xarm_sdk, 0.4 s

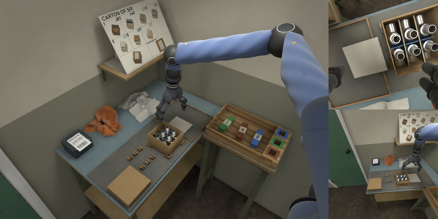R 831 -374 171, 0 0 -100, 8 100 0, 134, tips 0 -78 177, 15 79 178, -15 79 178. Base. Camera 147 193 988, 60 -45 -67, -60 -80 0
arm.set_servo_cartesian([830.7, -374.0, 171.0, -179.9, -0.1, 175.2])
arm.set_gripper_position(749)
arm.move_thumb(0.0, -78.0, 176.7)
arm.move_index(15.2, 78.5, 177.8)
arm.move_middle(-15.2, 78.7, 178.1)
base.move(0.0, 0.0, 0.0)

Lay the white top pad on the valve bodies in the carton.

arm.set_servo_cartesian([836.0, -400.6, 153.5, -180.0, -0.2, 142.0])
arm.set_gripper_position(769)
arm.move_thumb(0.0, -80.8, 176.5)
arm.move_index(15.2, 78.8, 177.6)
arm.move_middle(-15.2, 79.0, 177.8)
